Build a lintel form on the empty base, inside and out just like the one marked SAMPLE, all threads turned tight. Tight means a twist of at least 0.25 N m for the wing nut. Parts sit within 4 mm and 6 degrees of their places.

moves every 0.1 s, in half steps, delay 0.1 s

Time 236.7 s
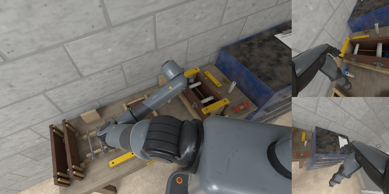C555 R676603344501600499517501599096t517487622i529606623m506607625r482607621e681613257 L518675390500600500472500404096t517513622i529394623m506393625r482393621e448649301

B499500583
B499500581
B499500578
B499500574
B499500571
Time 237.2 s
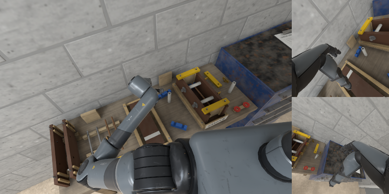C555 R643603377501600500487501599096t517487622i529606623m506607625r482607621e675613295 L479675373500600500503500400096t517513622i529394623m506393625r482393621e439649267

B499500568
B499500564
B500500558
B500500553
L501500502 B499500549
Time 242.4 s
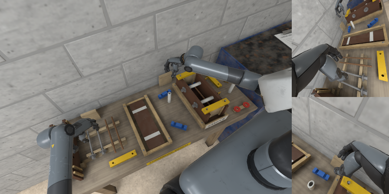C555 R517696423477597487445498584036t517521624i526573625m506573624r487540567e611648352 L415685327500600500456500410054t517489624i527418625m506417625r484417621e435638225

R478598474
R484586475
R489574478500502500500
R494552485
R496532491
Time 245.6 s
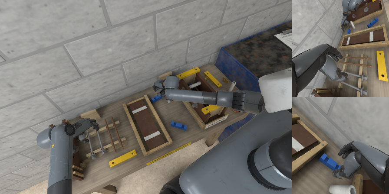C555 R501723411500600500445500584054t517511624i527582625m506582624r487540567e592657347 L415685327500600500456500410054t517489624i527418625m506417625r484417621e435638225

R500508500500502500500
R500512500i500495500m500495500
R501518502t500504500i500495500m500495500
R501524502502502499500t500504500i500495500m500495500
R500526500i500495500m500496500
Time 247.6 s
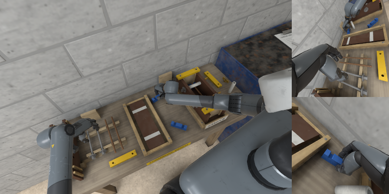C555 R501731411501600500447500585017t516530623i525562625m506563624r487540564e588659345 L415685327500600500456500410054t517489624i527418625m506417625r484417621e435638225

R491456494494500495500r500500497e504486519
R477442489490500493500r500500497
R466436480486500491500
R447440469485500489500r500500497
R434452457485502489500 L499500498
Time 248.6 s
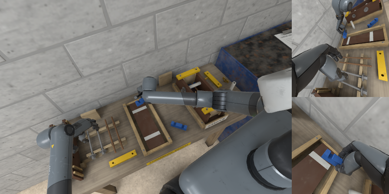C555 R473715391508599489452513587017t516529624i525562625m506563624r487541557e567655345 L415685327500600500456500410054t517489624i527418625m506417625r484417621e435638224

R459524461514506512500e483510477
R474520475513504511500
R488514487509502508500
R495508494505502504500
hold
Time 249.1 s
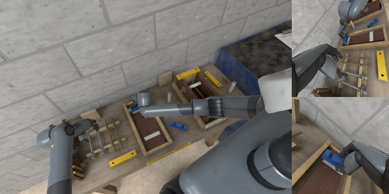C555 R466720385500600499455501589017t516529624i525562625m506563624r486543556e564657340 L415685327500600500456500410054t517489624i527418625m506417625r484417621e435638224

hold
hold
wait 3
R504502502501502502500
R507504502
R512508503501504502500
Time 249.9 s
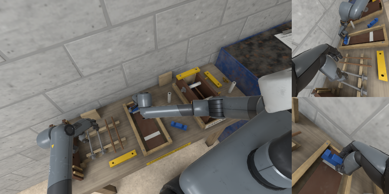C555 R467720385500600500455500590017t516529624i525562625m506563624r486543556e565657340 L415685327500600500456500410054t517489624i527418625m506417625r484417621e435638224

R516510505501508502500
R515514507501506502500
R511516505501504502500
R507518502
R503516500501502502500
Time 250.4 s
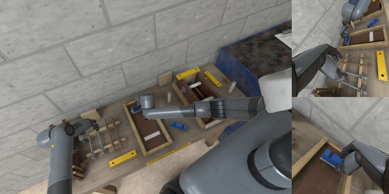C555 R470725387498600501460499592017t516529624i525562625m506563624r486543556e566659339 L415685327500600500456500410054t517489624i527418625m506417625r484417621e435638224

R502510499t504520494i499488496
hold
R500502500
hold
hold
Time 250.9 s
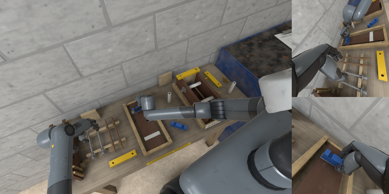C555 R470725387498600501460498592016t517529624i525562625m506562624r486543556e566659339 L415685327500600500456500410054t517489624i527418625m506417625r484417621e435638224

R500502500t503515496i499491497m500494498 L510500507498500501500
R500504500t501505499i500497499m500498499 L521500512497500502500
Rt500499500i500501500m500501500 L516500508
Rt500499500i500501500
Rt500498500i500502500m500502500
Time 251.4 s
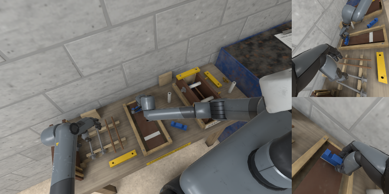C555 R470726387498600501460498592020t517527624i525564625m506564624r486543556e566659339 L418685328499600499456499410054t517489624i527418625m506417625r484417621e435638225

R500500500t500498500i500502500m500502500 L504500502
R500492500t500495500i501507500m500506500r500499502 L529502513496498501500
R502482499t500490500i501512500m500511501r500499505 L557504527491496504500
R503468500t500486500i501515500m500515501r500497507 L580508538489498505500
R506454505t500485500i501515500m500516500r500498507 L595512542489498505500
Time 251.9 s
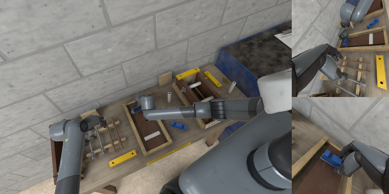C555 R470721387498600501460498592046t517515624i526578625m506577625r487540562e568659339 L431687334496600492457491410054t517489624i527418625m506417625r484417621e435640229

R511438512t500490500r500499505 L597514541492498506500
R517424517r500500503e526490525 L597518538494498505500
R529416526499498498500r500500502 L598520535494498502500
R538412534499496498500 L599522534494498502500
R546416538500490500500 L599524534
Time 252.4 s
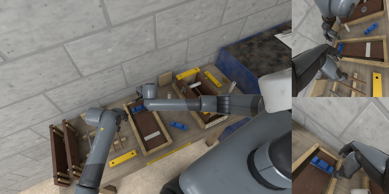C555 R476701392498600501459499591061t517508624i527585625m506586624r487540566e576657345 L455692343493599486460484410054t517489624i527418625m506417625r484417621e439647241

R551422542502480499500 L600526531498500501500
R555428544503470500500 L599526527498500501500
R555432544503462500500 L598528525
R555436541506456501500e574462537 L597532523
R557440540507452502500 L597534521
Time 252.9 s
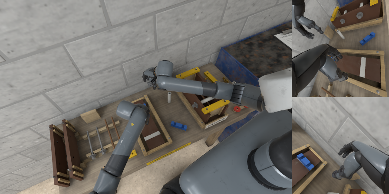C555 R491682404497600504433495574061t517508624i527585625m506586624r487540566e594650355 L483699351492598484460483410054t517489624i527418625m506417625r484417621e449656252

R560444538510452503500 L597534518
R560448535512452503500 L595536515503500498500
R562452534516454501500 L595538512506502498500
R562454534518454501500 L596542509508502497500
R563458531521454502500 L592544504509502496500
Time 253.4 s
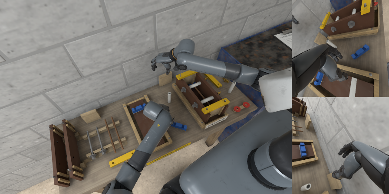C555 R508668414491598515408487536061t517508624i527585625m506586624r487540566e614637359 L510710355494599488459486410054t517489624i527418625m506417625r484417621e462663260

R564462530524456502500 L588546502511502495500
R565464527527460500500 L577544500512504493500
R562468524530462500500 L562540497514504492500
R561474519532462499500 L541528495512502493500
R560478518535464497500 L522518496509502496500
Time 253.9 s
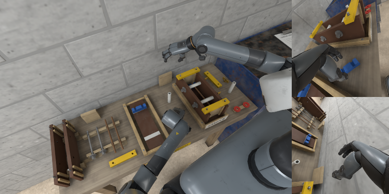C555 R525658422481591536402482493061t517508624i527585625m506586624r487540566e630625356 L529720355499600498456498410054t517489624i527418625m506417625r484417621e472668258

R559482516538466494500 L509510498
R559486513538470494500 L504504499
R557490510540472493500
R554492505541472492500 L500500500
R552496504542474489500
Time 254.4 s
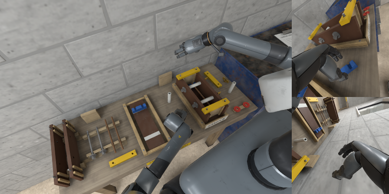C555 R541654426471574561408497460061t517508624i527585625m506586624r487540566e641619348 L531722355500600500456500410054t517489624i527418625m506417625r484417621e473669257

R550500500543476488500
R549504499544478485500
R546506498544480485500
R545508497544482482500e530484463
R541510495544484482500
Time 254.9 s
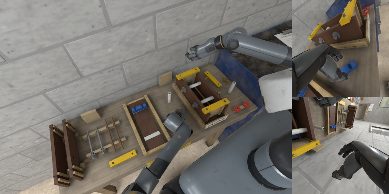C555 R554654426465548580420528447061t517508624i527585625m506586624r487540566e650615338 L531722355500600500456500410054t517489624i527418625m506417625r484417621e473669257

R538512492545484480500
R537514490543486478500
R536516491542486476500
R535518490542488476500
R533518488543488474500
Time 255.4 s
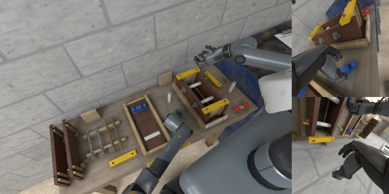C555 R564657424460521589437564456061t517508624i527585625m506586624r487540566e656614328 L531722355500600500456500410054t517489624i527418625m506417625r484417621e473669257

R532520486541490472500
R529520486539490472500
R526518488537492473500
R517512493523496483500
hold
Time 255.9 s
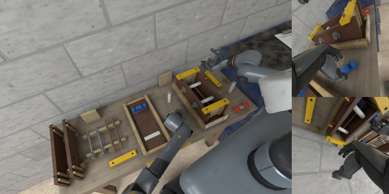C555 R572661421454501589458588477061t517508624i527585625m506586624r487540566e658621317 L531722355500600500456500410054t517489624i527418625m506417625r484417621e473669257

R500500500502500499500
hold
hold
R510508493515496487500
R522518486531492472500
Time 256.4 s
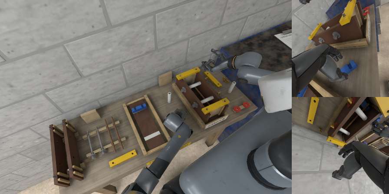C555 R573662420452497588466593484061t517508624i527585625m506586624r487540566e658622316 L531722355500600500456500410054t517489624i527418625m506417625r484417621e473669257

R525522484537492466500
R524524482536494464500e488554447
R523522483536494464500e484554447
R521522485533494464500e482548449
R520524483532496462500e480544453
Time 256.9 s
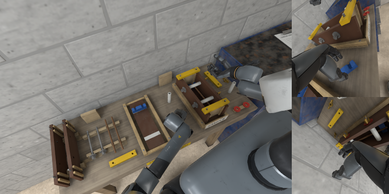C555 R579667416445488582497599512061t517508624i527585625m506586624r487540566e655635302 L531722355500600500456500410054t517489624i527418625m506417625r484417621e473669257

R520522483530496460500e477542452
R517522483529496459500e474540455
R515522484529496459500e472536456
R515522484528498460500e477528462
R514522482526498458500e481522467
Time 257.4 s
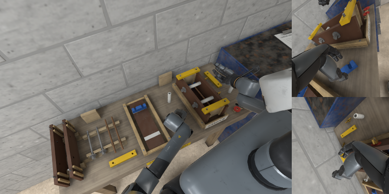C555 R583673411437490577533586539061t517508624i527585625m506586624r487540566e649644291 L531722355500600500456500410054t517489624i527418625m506417625r484417621e473669257

R513520483525500457500e485516473
R513520483524500455500
R510518483521500455500
R508518484521502455500
R507518485520502453500
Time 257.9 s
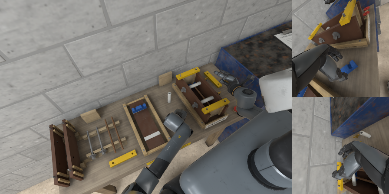C555 R586679406435501576565554554061t517508624i527585625m506586624r487540566e644649284 L531722355500600500456500410054t517489624i527418625m506417625r484417621e473669257

R507516485518502454500
R505516486517504453500
R505516489516506454500
R503514490513504461500
R503514490511504467500
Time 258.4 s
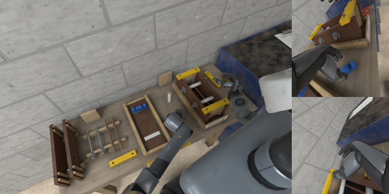C555 R588684403442517580582512556061t517508624i527585625m506586624r487540566e642651283 L531722355500600500456500410054t517489624i527418625m506417625r484417621e473669257

R501510494506502478500
R499508496503502488500
R500504497
R500502500500500497500
hold
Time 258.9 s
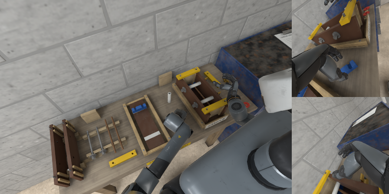C555 R588686402446521581583500555061t517508624i527585625m506586624r487540566e641652283 L531722355500600500456500410054t517489624i527418625m506417625r484417621e473669257

R500500500
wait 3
L499504498t500496500i500505500m500505500r500505500
L499508498
L497514500t500496500i500505500m500505500r500505500
L498520501t500496500i500505500m500505500r500505500
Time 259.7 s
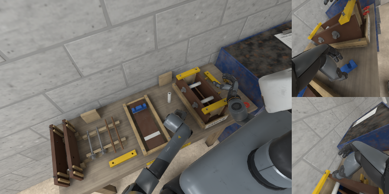C555 R588686402446521581583500555061t517508624i527585625m506586624r487540566e641652283 L530723355500600500456500410047t517485624i526423625m506422625r485422621e473669257

L500524500t500496500i499505500m500505500r500505500
L500526500t500496500i499505500m500505500r500505500
L497526500t500495500i499505500m500505500r500505500
L497524500t500495500i499506500m500505500r500505500
L500518500t500495500i499506500m500505500r500505500
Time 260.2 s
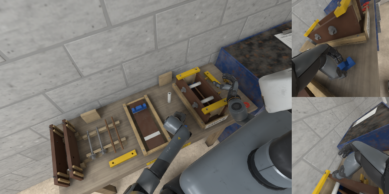C555 R588686402446521581583500555061t517508624i527585625m506586624r487540566e641652283 L530731355500600500456500410031t517478624i525432625m506430625r485430621e475669257

L500512500t500494500i499506500m500505500r500505500
L500506500t500494500i499506500m500505500r500505500
Lt500494500i499506500m500505500r500505500
Lt500494500i499506500m500505500r500505500
Lt500499499i500501499m500505500r500505500
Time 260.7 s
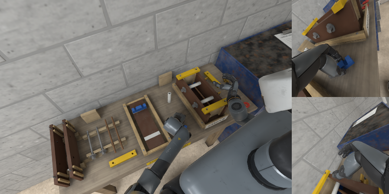C555 R588686402446521581583500555061t517508624i527585625m506586624r487540566e641652283 L530732355500600500456500410019t517473625i525438626m506438625r486438621e476669257

Lm500506500r500505500
Lt500491498i499506498m500501499r501507500
Lt501482496i499510498m500501498
Lt502475494i499513497m500503498r500503499
L500498500t502475492i499514496m500504498r500505498
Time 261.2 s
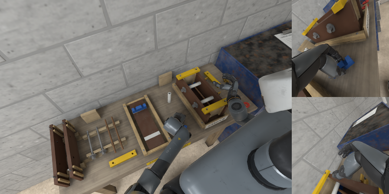C555 R588686402446521581583500555061t517508624i527585625m506586624r487540566e641652283 L530732355500600500456500410017t517472624i525439625m506439624r486442622e476669257

L500496500499500498500
L500484500499498498500m500505498
L500470503499496498500t502477493i499515495
L498456507494492499500
L493448510489486498500
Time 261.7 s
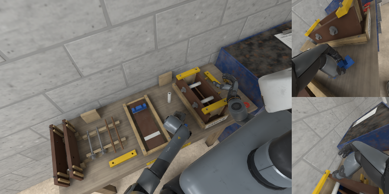C555 R588686402446521581583500555061t517508624i527585625m506586624r487540566e641652283 L530724356501600497460498408017t517472624i525438626m506439624r486442622e475669257

L485444513488478497500
L477444517486472498500e497492520
L467454512487468499500e493492518
L454464504491466502500
L441476491495466504500
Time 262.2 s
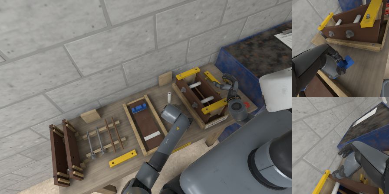C555 R588686402446521581583500555061t517508624i527585625m506586624r487540566e641652283 L522713358505599488484489402017t517472624i525439626m506439624r486442622e475668260

L433484480498466504500
L427496469502466506500
L423506460506466508500
L421516454509468508500
L426524450510470507500
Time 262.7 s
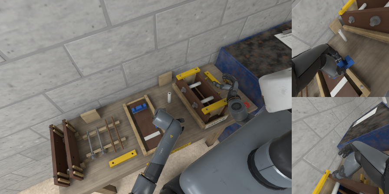C555 R588686402446521581583500556061t517508624i527585625m506586624r487540566e641652283 L502712350503600493517492402017t517472624i525439626m506439624r486442622e472670245

L436528453511476505500
L450530462509482506500e495496442
L467526475506488505500e496496464
L482518486504494502500
L491510494501496502500
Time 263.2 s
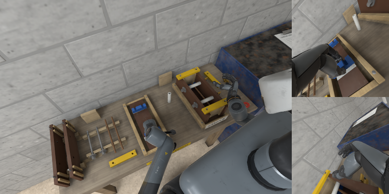C555 R588686402446521581583500555061t517508624i527585625m506586624r487540566e641652283 L489719341500600501533501405017t517472624i525439626m506439624r486442622e471669231

L496506498m500503499r500506497
hold
hold
hold
Lt501477493r500504498
hold
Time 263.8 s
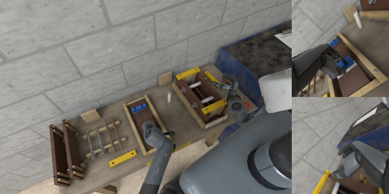C555 R588686402446521581583500555061t517508624i527585625m506586624r487540566e641652283 L489720341500600501533501406017t517472624i525439626m506439624r486442621e472669231

hold
L500504500500502497500
L499508498502504496500
L496514498503504498500
L497518500505504496500
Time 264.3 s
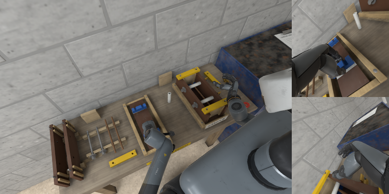C555 R588686402446521581583500555061t517508624i527585625m506586624r487540566e641652283 L489721341501600502532501405017t517472624i525439626m506439624r486441621e471669230

L499520498
L500518500
L501510502
L500504500
hold
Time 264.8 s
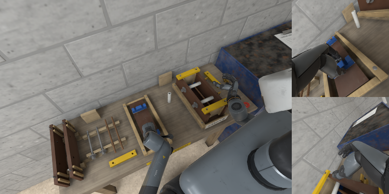C555 R588686402446521581583500555061t517508624i527585625m506586624r487540566e641652283 L489725341503600503530502405017t517472624i525439626m506439624r486441621e471669229

L499502498
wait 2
L500504500t501488497i499507497m500502499r500502499
Lt500501500i500501500m500501500r500501500
Li500499500m500499500r500499500
Lt500501500i500498500m500498500r500498500
Lt500501500i500498500m500497500r500497500
Lt500502500i500497500m500497500r500497500
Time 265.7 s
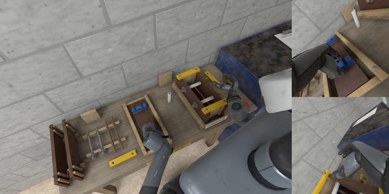C555 R588686402446521581583500555061t517508624i527585625m506586624r487540566e641652283 L489726341503600503530502405021t517475624i525436626m506437624r486439621e472669229

L500492500t500507499i501491499m500492500r499490500
L500482500t500510499i501487499m500487500r499486500
L498470501497502500500t500507499i501490499m500489500r499489500
L495460504496504501500r499493500
L488450507491508504500
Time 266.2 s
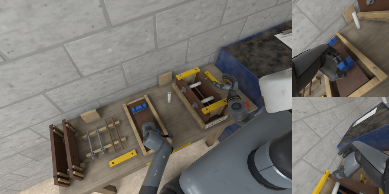C555 R588686402446521581583500555061t517508624i527585625m506586624r487540566e641652283 L488721341503600502529501404043t517483623i526424625m506425624r485426621e470668230

L481448511485510506500
L469452518480516507500
L459458522478522507500t500499500
L452466523476524505500
L449476522477526502500e449468555
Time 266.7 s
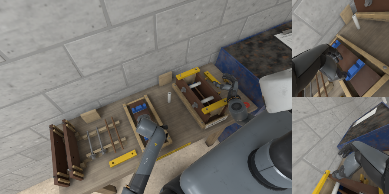C555 R588686402446521581583500555061t517508624i527585625m506586624r487540566e641652283 L480708345496599486515487402043t517483623i526424625m506424624r485424621e459664243

L447482522480530500500
L447486519483530497500
L446492515486532495500
L448496514490532493500
L448500511491532492500
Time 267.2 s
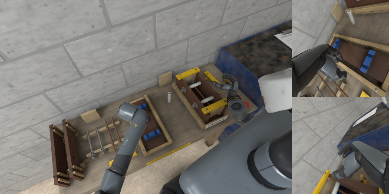C555 R588686402446521581583500555061t517508624i527585625m506586624r487540566e641652283 L465705349491595471486470406043t517483623i526424625m506424624r485424621e448655253

L452502508494534492500
L454506504497534490500
L457506502500534490500
L458508501503534490500
L460510500505534489500
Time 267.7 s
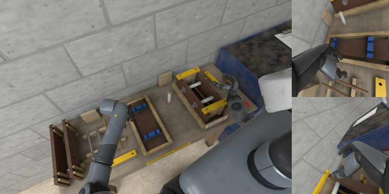C555 R588686402446521581583500555061t517508624i527585625m506586624r487540566e641652283 L453706351489595471454470417043t517483623i526424625m506424624r485424621e442649257

L463512497507534490500
L466514495507534490500
L468514494508532491500
L470516493510532490500
L473518490512532489500
